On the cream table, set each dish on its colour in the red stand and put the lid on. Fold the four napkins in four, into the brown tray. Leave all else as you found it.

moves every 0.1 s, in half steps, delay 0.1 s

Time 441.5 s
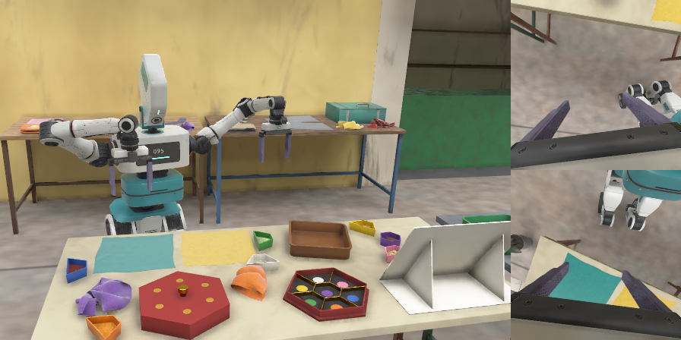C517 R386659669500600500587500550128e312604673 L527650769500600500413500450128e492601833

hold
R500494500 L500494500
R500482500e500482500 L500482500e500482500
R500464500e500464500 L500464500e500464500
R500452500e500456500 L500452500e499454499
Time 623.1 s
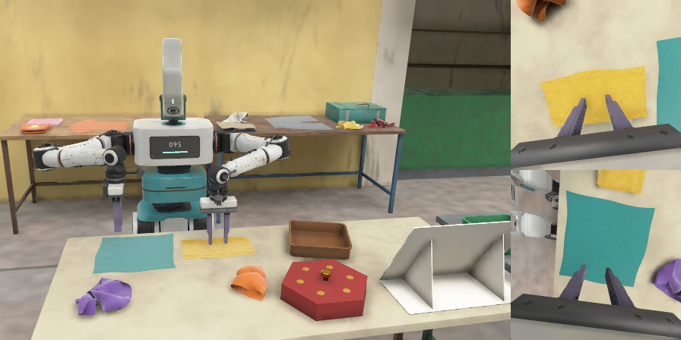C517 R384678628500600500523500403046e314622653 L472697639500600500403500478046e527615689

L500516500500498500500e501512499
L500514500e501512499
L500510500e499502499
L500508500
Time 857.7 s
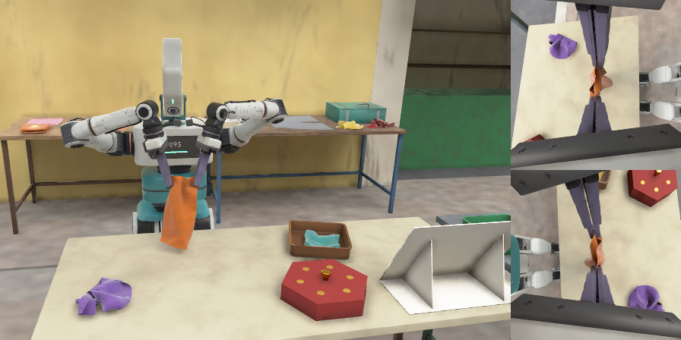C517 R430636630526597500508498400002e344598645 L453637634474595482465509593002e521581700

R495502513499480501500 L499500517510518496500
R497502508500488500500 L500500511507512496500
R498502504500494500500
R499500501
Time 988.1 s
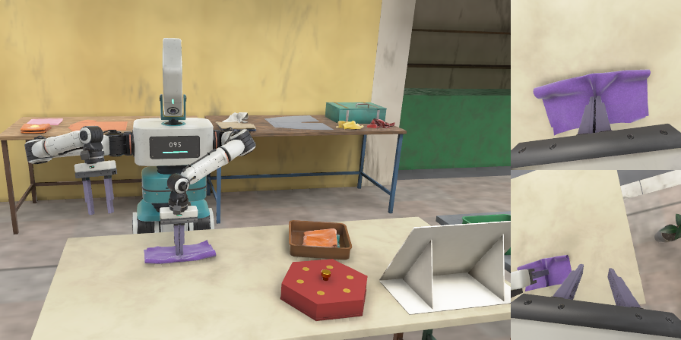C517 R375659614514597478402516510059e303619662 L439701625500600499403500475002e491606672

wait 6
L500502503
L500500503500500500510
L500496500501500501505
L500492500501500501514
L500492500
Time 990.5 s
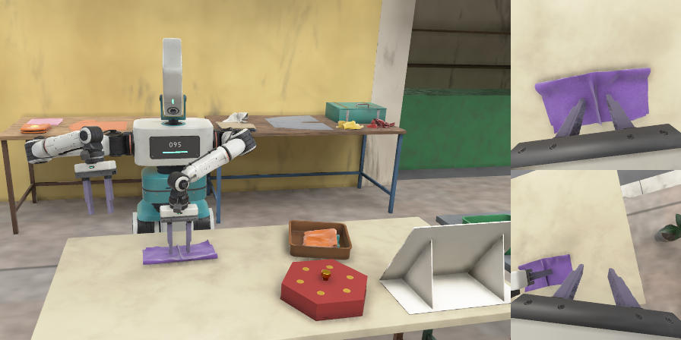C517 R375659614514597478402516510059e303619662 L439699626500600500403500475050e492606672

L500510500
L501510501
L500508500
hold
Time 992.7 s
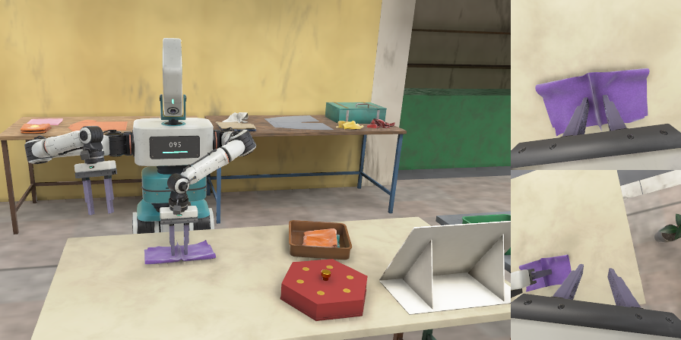C517 R375659614514597478402516510059e303619662 L439701626500600500403500475034e492607672

hold
hold
hold
L500504500500500500494
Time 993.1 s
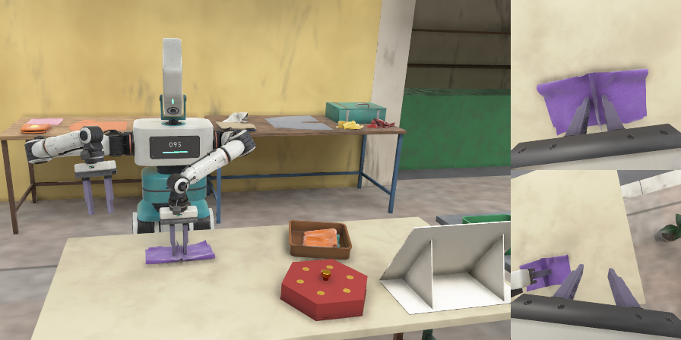C517 R375659614514597478402516510059e303619662 L439701625500600500403500475029e491607672

hold
hold
hold
L501504501500500500495
hold
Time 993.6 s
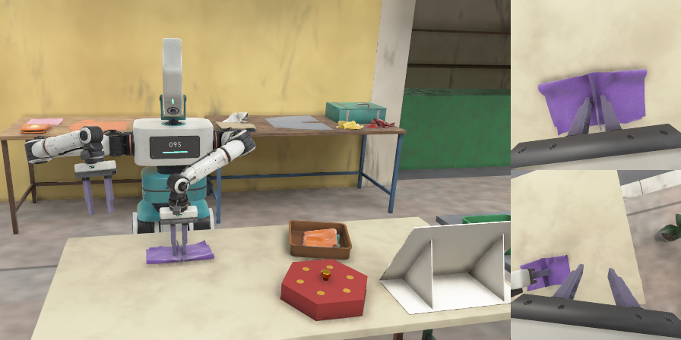C517 R375659614514597478402516510059e303619662 L439701625500600500403500475019e492607672

hold
hold
L501504501500500500495
hold
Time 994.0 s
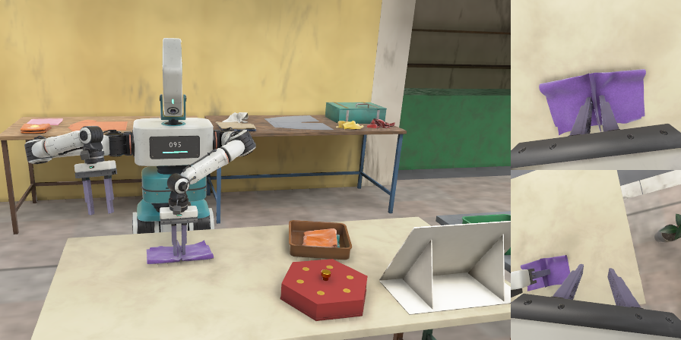C517 R375659614514597478402516510059e303619662 L439701625500600500403500475014e492607672

hold
hold
L500504500503500500493
L500504500503500500493
L499504501500500500495
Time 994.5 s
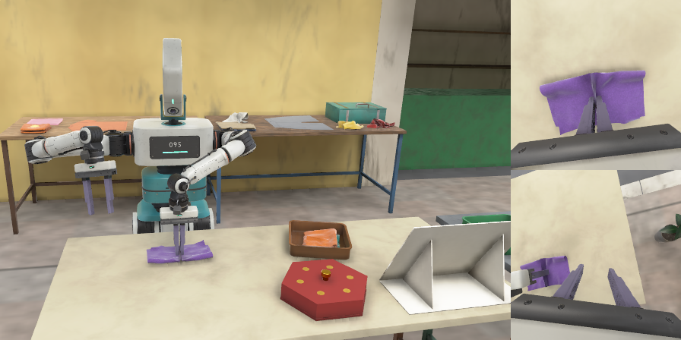C517 R375659614514597478402516510059e303619662 L439701625500600501403500475004e492607672

hold
hold
hold
hold
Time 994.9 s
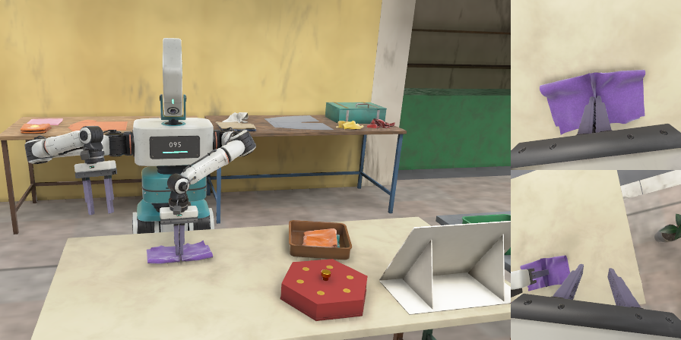C517 R375659614514597478402516510059e303619662 L439701625500600500403500475002e492607672

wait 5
L500502500
L500500500
L499494501
L499488501
L500482500
L501482499
L501484499
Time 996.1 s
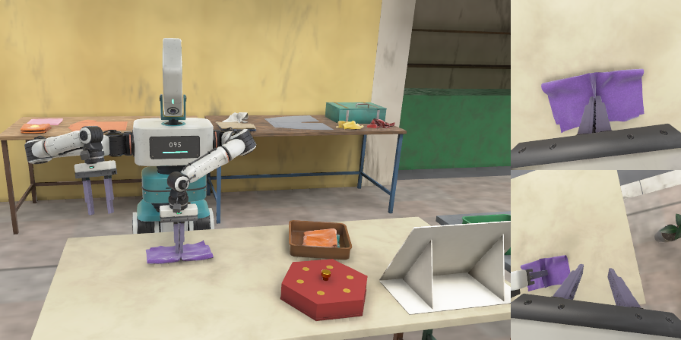C517 R375659614514597478402516510059e303619662 L439698626500600500403500475002e492605672

L500484500e497486503
L500484500
L500484500
L500490500500498500500
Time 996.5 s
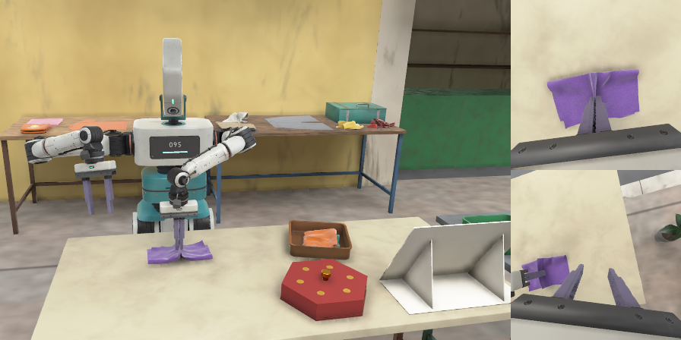C517 R375659614514597478402516510059e303619662 L439694626500600500403500475002e492603673

L500494500
hold
L500498500
hold
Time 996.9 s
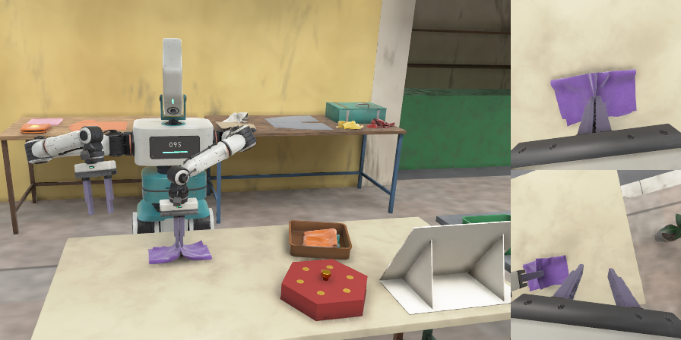C517 R375659614514597478402516510059e303619662 L439693626500600500403500474002e492603673

hold
L500496500
L500492500500502500500
L500486500
L500480500500504500500
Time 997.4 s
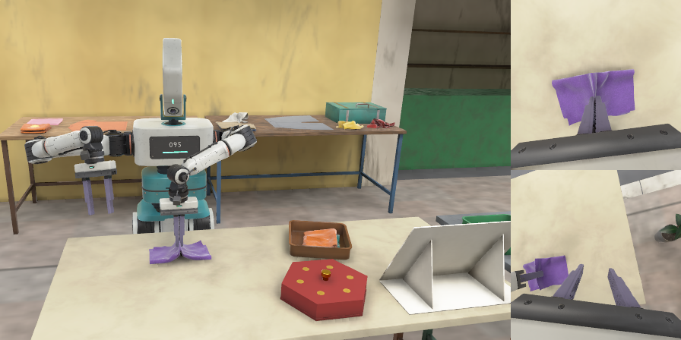C517 R375659614514597478402516510059e303619662 L439691626500600500403500476002e492602673

L500476500
L500476500500504500500
L501476499500504500500
L501474499500504500500
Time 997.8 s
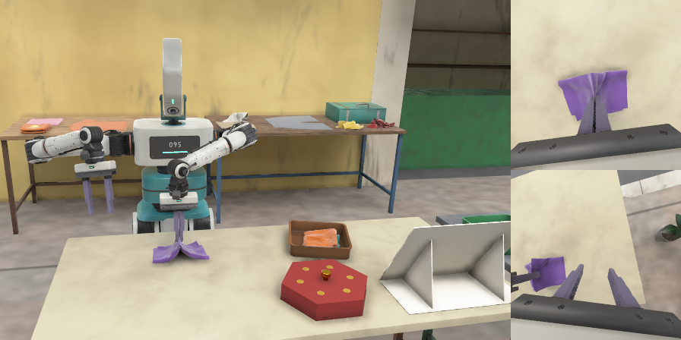C517 R375659614514597478402516510059e303619662 L439686625500600500402500478002e493600674

L499476499500504500500
L500478500
L500484500501502499500
L500490500500502500500
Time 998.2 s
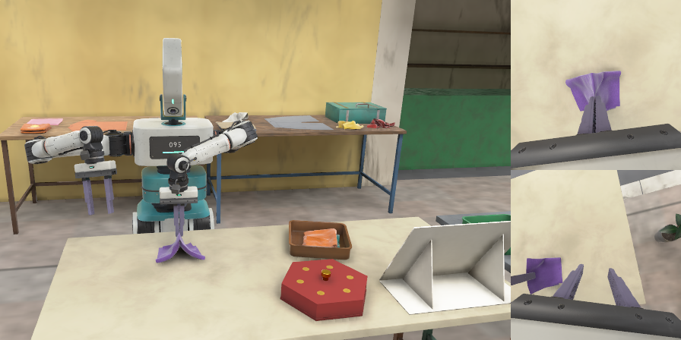C517 R375659614514597478402516510059e303619662 L439681625500600500402500480002e493598675

hold
L500498500e496492501
hold
hold
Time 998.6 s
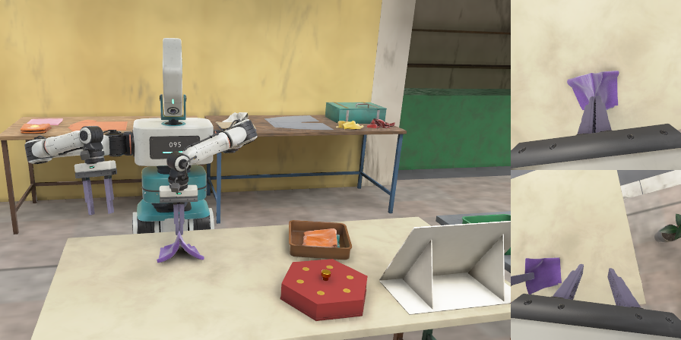C517 R375659614514597478402516510059e303619662 L439680625500600500402500481002e493597675

hold
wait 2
L500496500
L501490501
L504480502
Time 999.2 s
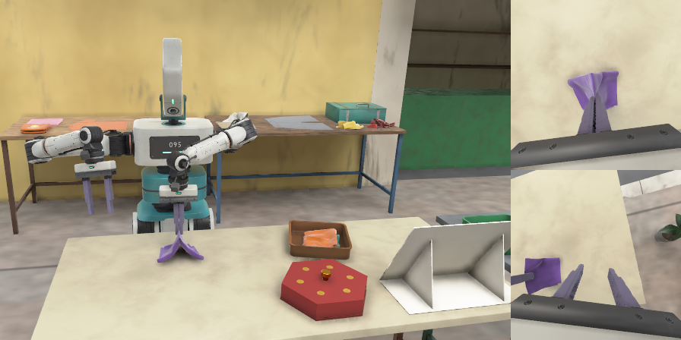C517 R375659614514597478402516510059e303619662 L439680625500600500402500481002e493596676

L504472502500502500500
L504468502
L506466500
L507466502
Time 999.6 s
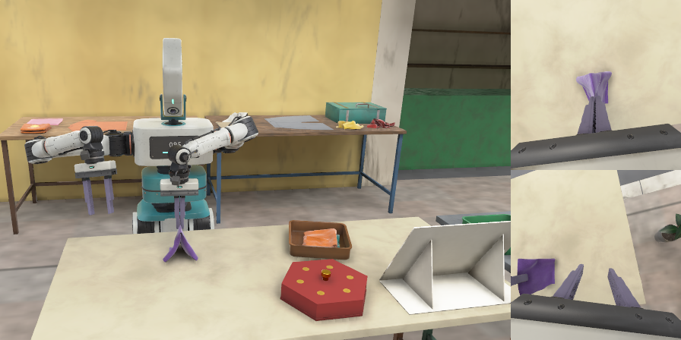C517 R375659614514597478402516510059e303619662 L440673626500600500402500482002e494594677

L508468503501502499500
L514472506
L525476509500502500500
L539484516501504501500e535484520
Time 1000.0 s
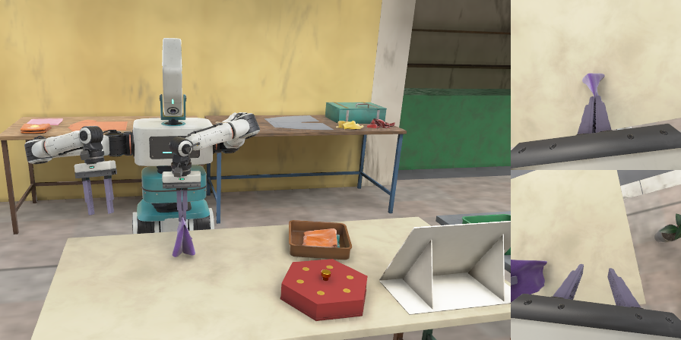C517 R375659614514597478402516510059e303619662 L443667627500600500401500483002e497591679

L550492519501506501500
L554494520500506500500
L554494520501506499500
L556494522501506499500
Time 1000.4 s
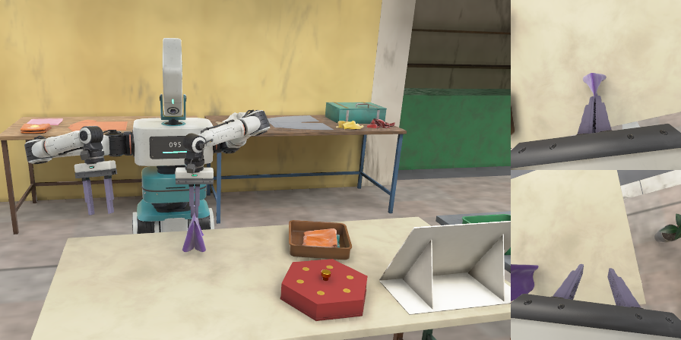C517 R375659614514597478402516510059e303619662 L455665631500600500401500487002e507589684

L556496522500504500500
L557496521500504500500e544494533
L557496521501506499500
L556494522501506499500
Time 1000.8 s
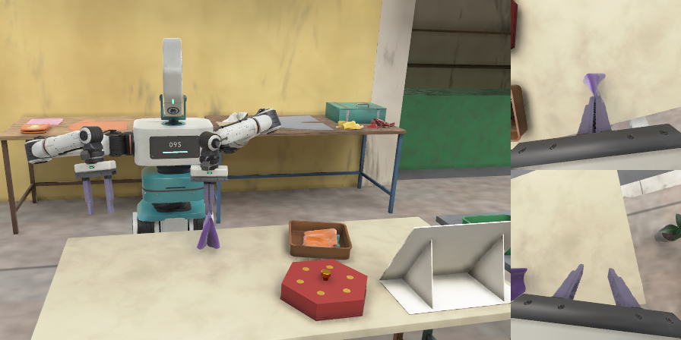C517 R375659614514597478402516510059e303619662 L467664636500600500400500491002e518589691

L556494522501504499500
L556496522500506500500
L556496522500506500500
L554496520501504499500e533502535
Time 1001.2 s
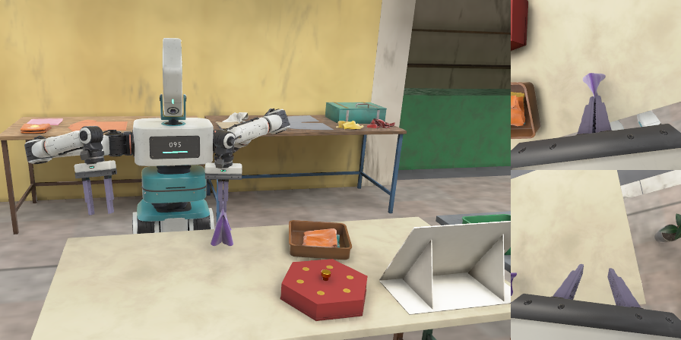C517 R375659614514597478402516510059e303619662 L480663641500600500400500495002e527590699

L550498519501504499500e528500534
L546498517500504500500
L546500517500504500500
L545500516501504499500
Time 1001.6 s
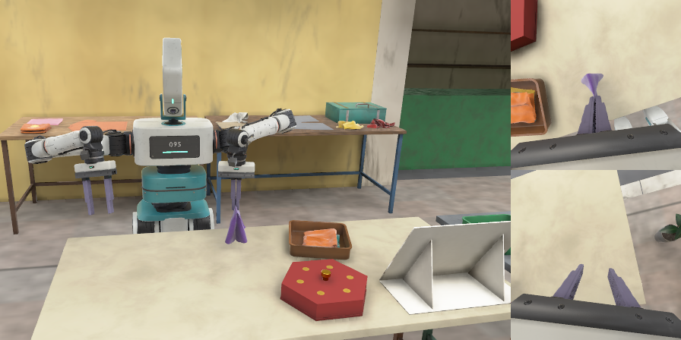C517 R375659614514597478402516510059e303619662 L490663645499600500400499498002e534592707

L545502516501504499500
L545502516500506500500
L545500516
L545500516500504500500
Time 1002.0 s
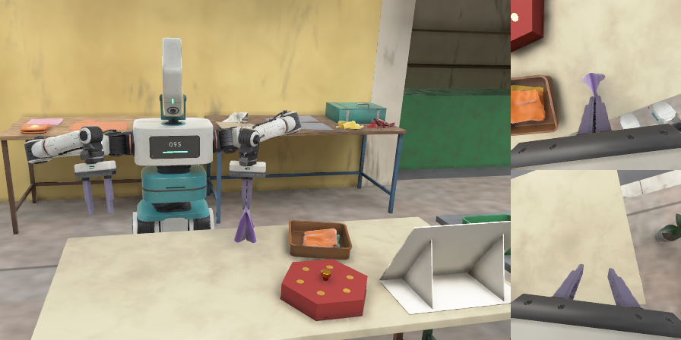C517 R375659614514597478402516510059e303619662 L500663648499600500400499502002e539595713

L543500517501504499500e516506529
L543500517501504499500e516504532
L543500517499504499500e516508532
L546500517499504499500
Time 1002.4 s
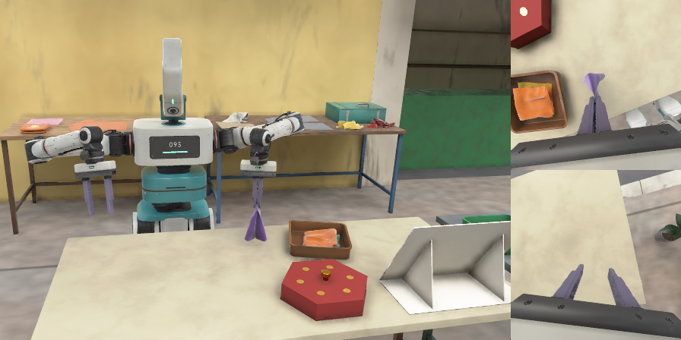C517 R375659614514597478402516510059e303619662 L510663652500600500400500505002e543596720

L546500517501504499500
L545502516501504499500
L543502517500504500500
L542500516500504500500
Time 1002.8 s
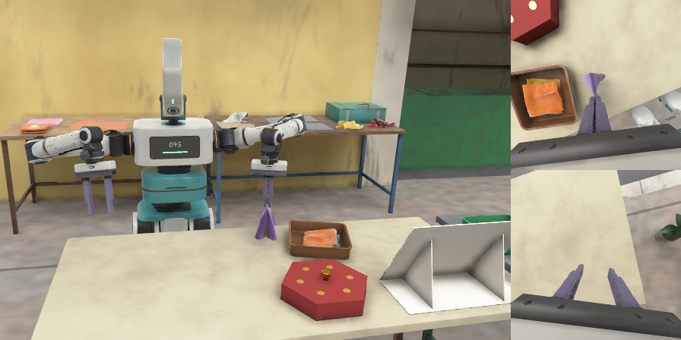C517 R375659614514597478402516510059e303619662 L520663656500600500400500508002e546600726

L538500514500504500500
L528500510
L518500505
L508500503
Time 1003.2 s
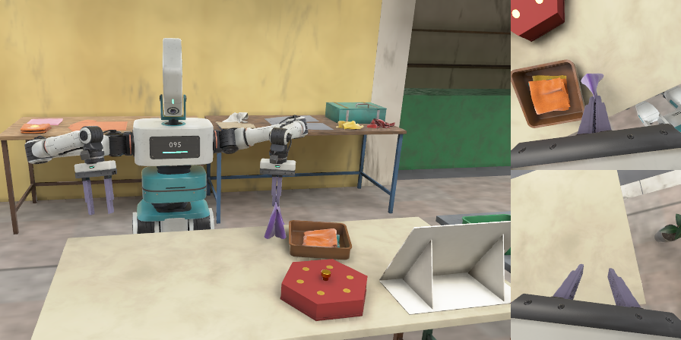C517 R375659614514597478402516510059e303619662 L526663658500600500400500510002e548602730

L501500501500502500500
L500500500
hold
hold
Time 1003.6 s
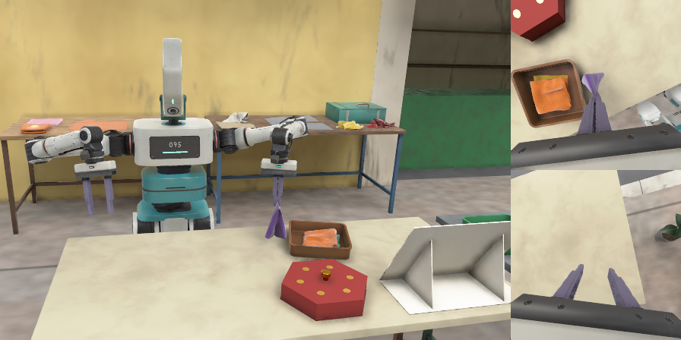C517 R375659614514597478402516510059e303619662 L527663658500600500401500511002e548602730

hold
hold
hold
hold
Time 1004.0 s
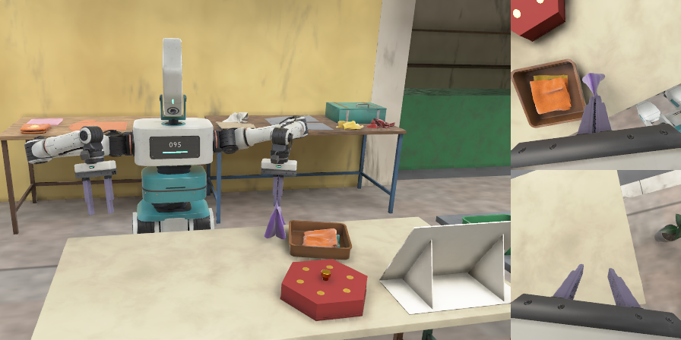C517 R375659614514597478402516510059e303619662 L527663658500600500401500511002e548602730

hold
hold
hold
hold
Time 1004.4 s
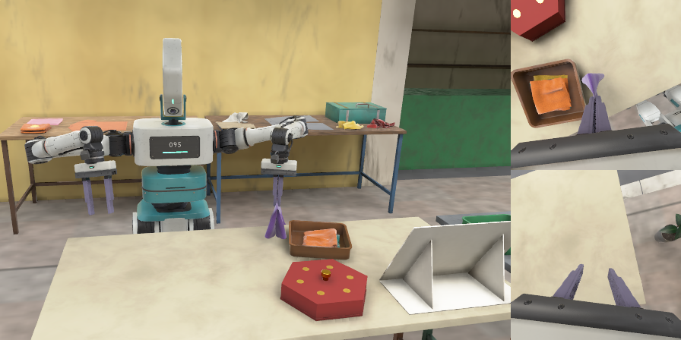C517 R375659614514597478402516510059e303619662 L527663658500600500401500511002e548602730

L504502499
L510504499
L518508499
L526510498
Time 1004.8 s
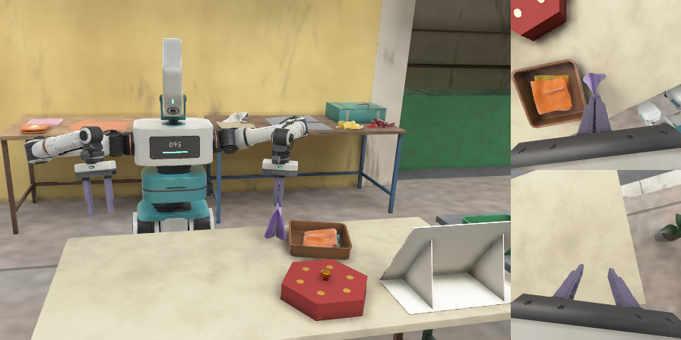C517 R375659614514597478402516510059e303619662 L529664658500600500401500511002e548603731

L530512497e501500504
L533514497
L533512497
L533514500
